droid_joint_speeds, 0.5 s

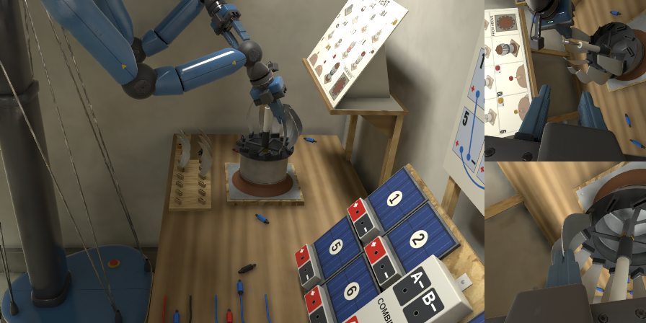R joints -17 28 78 -10 -79 125, 685 -68 283, 49 -3 -87, -83 31 -47, 0. L joints 12 14 119 47 -98 -122, 567 158 449, 52 -63 -59, -48 36 -80, 38. Torso joints 804. Base. Camera 451 -1423 893, 8 87 -49, 100 -6 4

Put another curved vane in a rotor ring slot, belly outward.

[0.09, 0.12, -0.21, 0.33, 0.11, -0.64, 1.00, 0.00, 0.00, 0.00, 0.00, 0.00, 0.00, 0.60, 0.000, 0.000, 0.000, 0.000]
